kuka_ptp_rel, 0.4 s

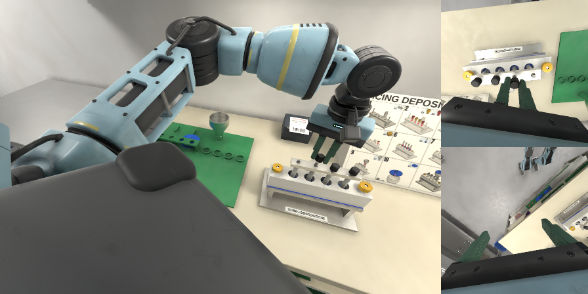R joints 4 131 41 106 -44 98 -141, 349 -314 1304, 0 0 -100, 0 100 0, 110. L joints 124 27 -103 88 105 -86 71, 513 128 1089, 0 0 -100, -20 98 0, 18. Torso joints 481. Base. Head 48 43. Camera 115 62 1409, 49 55 -68, 75 -67 0

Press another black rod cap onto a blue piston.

L: PTP_REL {A1 -0.93, A2 0.01, A3 -0.28, A4 0.27, A5 -0.81, A6 0.80, A7 0.24}
L: GRIP(8.1)
